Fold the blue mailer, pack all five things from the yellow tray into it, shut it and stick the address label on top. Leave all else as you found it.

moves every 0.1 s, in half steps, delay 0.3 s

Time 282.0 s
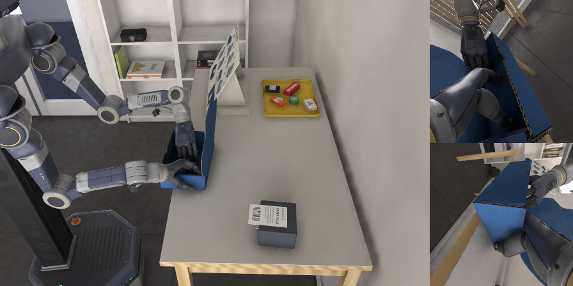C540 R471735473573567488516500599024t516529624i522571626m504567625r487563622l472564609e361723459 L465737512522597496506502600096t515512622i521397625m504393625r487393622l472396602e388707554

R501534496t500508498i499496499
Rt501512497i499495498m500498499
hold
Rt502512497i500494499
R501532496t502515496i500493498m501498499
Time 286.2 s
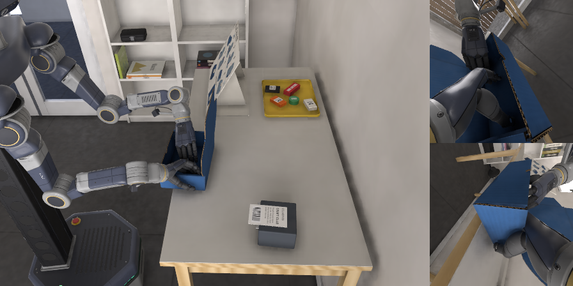C540 R471735474572568488516500599025t515528624i522570625m504566625r487564622l473566609e361723459 L464737512522597496506502600096t515512622i520397625m504393625r487393622l472396602e388707554

Rt502513496i500494498m500497499
Rt502512497i500495499
hold
Rt502512497i500495499
Rt502518495i500492498m500496499
R501532494t504529489i500486496m501493498
Rt505535485i500482495m501491497 Li503511502
R501532492
R501532492t505535485r500499500
R500530490i499482494 Li503512503
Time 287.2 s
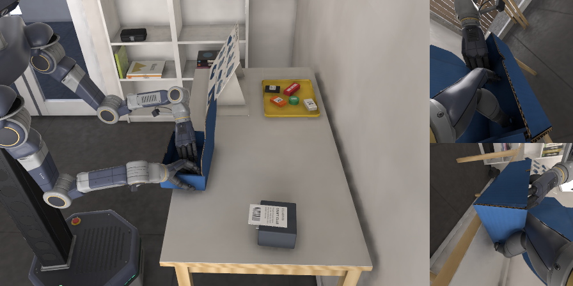C540 R470736474571569488516500599022t514530624i521568625m504565625r487563622l473565609e362723459 L464737512522597496506502600096t514512622i520397625m504393625r487393622l472396602e388707554

R500528490 Li503513503
R502522489
R502518489 Li503512503
R501514492
R501508492
R501504492
R501500492
